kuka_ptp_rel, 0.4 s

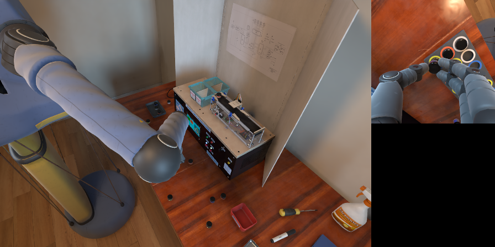R joints 58 75 -98 119 -57 -25 -5, 449 -477 79, 1 0 -100, -66 75 0, 18, tips 0 -21 176, 15 20 178, -15 19 178. Torso joints 899. Base. Camera 91 -1060 1077, 43 56 -71, 80 -60 1

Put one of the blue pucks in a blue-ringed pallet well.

PTP_REL {A1 -0.24, A2 -4.58, A3 -1.51, A4 -0.04, A5 0.03, A6 -2.79, A7 8.06}
GRIP(3.1)
SET_base({forward -0.1, left -0.3, turn_left -0.05})
